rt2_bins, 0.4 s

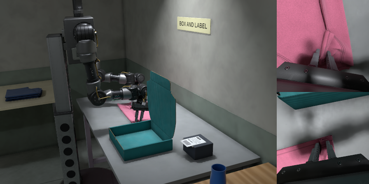R 368 -202 27, -21 -3 -98, -97 -14 21, 22. L 401 110 26, -26 -16 -95, -90 40 18, 22. Base. Camera 22 -1912 781, 19 93 -30, 98 -22 -4

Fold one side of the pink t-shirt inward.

0 133 129 128 128 128 128 182 129 128 128 128 129 128 180 128 128 128
